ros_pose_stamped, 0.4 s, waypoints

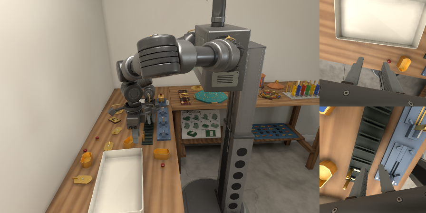R 408 -101 104, 0 0 -100, -84 -55 0, 24. L 441 340 284, 1 0 -100, 0 -100 0, 40. Base. Camera 318 1044 762, 3 -90 -43, -100 -1 -4
right_pose: {position: {x: 0.4083, y: -0.1013, z: 0.1039}, orientation: {x: 0.880, y: -0.476, z: 0.001, w: 0.001}}
right_gripper: {position: 0.0240}
left_pose: {position: {x: 0.4406, y: 0.3403, z: 0.2841}, orientation: {x: -1.000, y: 0.001, z: -0.003, w: 0.000}}
left_gripper: {position: 0.0398}
base: {forward: 0.0000, left: 0.0000, turn_left: 0.000}

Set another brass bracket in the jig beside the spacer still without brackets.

right_pose: {position: {x: 0.4573, y: -0.0365, z: 0.0971}, orientation: {x: 0.711, y: -0.703, z: 0.002, w: 0.000}}
left_pose: {position: {x: 0.4407, y: 0.3403, z: 0.2840}, orientation: {x: -1.000, y: 0.001, z: -0.003, w: 0.000}}
